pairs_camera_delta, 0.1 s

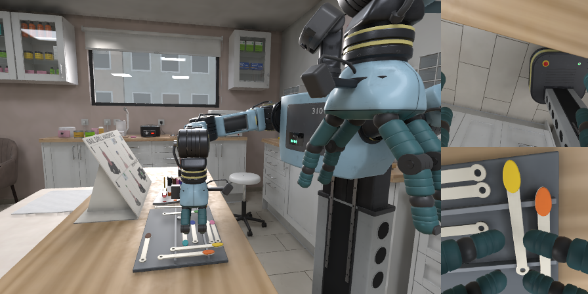R -62 210 564, -1 99 15, 8 15 -99, 12, tips 19 -14 109, 19 14 109, -19 14 109, -19 -14 109. L 157 48 257, -1 99 14, -42 -13 90, 112, tips 19 66 131, 19 -66 131, -19 -66 131, -19 66 131. Base. Camera 336, 1 -99 -13

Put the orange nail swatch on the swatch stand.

R: position x=+13 y=+15 z=-30 rotation rx=-0.8 ry=-6.5 rz=-0.6 grip=+1 thumb thumb_x=+0 thumb_y=+0 thumb_z=+0 index index_x=+0 index_y=-1 index_z=+0 middle middle_x=+0 middle_y=+0 middle_z=+0 ring ring_x=+0 ring_y=+1 ring_z=+0 | L: position x=+0 y=+0 z=+0 rotation rx=+0.1 ry=+0.0 rz=+0.0 | base forward=+0 left=+0 turn_left=+0.0
